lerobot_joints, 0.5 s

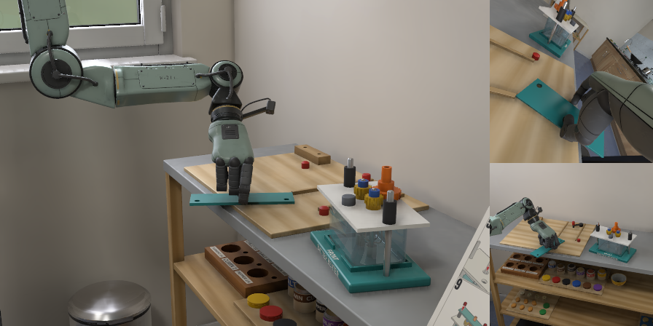R joints 4 -3 92 -39 -96 98, 425 -162 13, -1 -5 -100, -25 -97 5, 16, tips 23 31 129, 23 78 131, 8 54 76, -13 52 67. Torso joints 828. Camera 3 -1412 477, 31 91 -28, 94 -33 -1
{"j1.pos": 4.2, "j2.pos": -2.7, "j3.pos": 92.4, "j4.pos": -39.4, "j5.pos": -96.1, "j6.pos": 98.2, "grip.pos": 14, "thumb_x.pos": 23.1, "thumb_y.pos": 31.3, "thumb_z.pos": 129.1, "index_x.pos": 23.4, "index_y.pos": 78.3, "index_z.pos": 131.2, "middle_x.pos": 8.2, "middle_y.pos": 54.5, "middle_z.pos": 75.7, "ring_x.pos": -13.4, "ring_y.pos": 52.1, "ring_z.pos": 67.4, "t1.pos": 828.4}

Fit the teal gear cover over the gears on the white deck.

{"j1.pos": 0.0, "j2.pos": 0.3, "j3.pos": 89.4, "j4.pos": -36.4, "j5.pos": -105.7, "j6.pos": 110.6, "grip.pos": 0, "thumb_x.pos": 21.3, "thumb_y.pos": 33.3, "thumb_z.pos": 127.0, "index_x.pos": 24.3, "index_y.pos": 72.8, "index_z.pos": 128.8, "middle_x.pos": 8.2, "middle_y.pos": 53.7, "middle_z.pos": 76.3, "ring_x.pos": -13.4, "ring_y.pos": 52.2, "ring_z.pos": 67.5, "t1.pos": 828.4}
